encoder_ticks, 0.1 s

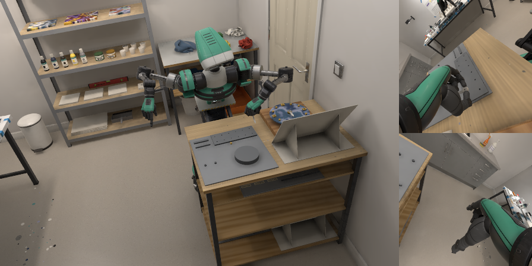R joints 70 121 -37 121 97 -69 32, 400 -475 178, -1 -1 -100, 94 -34 0, 70, tips 15 -12 123, 16 102 125, 6 44 74, -10 40 66, -22 39 60. L joints 106 55 -77 101 119 -76 -42, 496 128 112, 0 -1 -100, -2 100 -1, 4, tips 18 -33 106, 19 -59 108, 6 -45 63, -10 -43 56, -22 -42 51. Torso joints 159. Base. Camera 2096 -413 1246, -80 10 -59, 21 97 -12
2847,3424,1624,3421,3152,1265,2410,70,15,-12,123,16,102,125,6,44,74,-10,40,66,-22,39,60,3254,2672,1174,3192,3405,1178,1568,4,18,-33,106,19,-59,108,6,-45,63,-10,-43,56,-22,-42,51,159,0,0,2048

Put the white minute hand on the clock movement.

2847,3424,1623,3422,3151,1266,2410,70,16,-12,123,15,105,124,6,44,74,-10,40,66,-21,39,60,3242,2748,1185,3178,3434,1127,1491,0,18,-38,104,19,-53,105,6,-45,63,-11,-43,56,-22,-42,51,160,0,0,2048
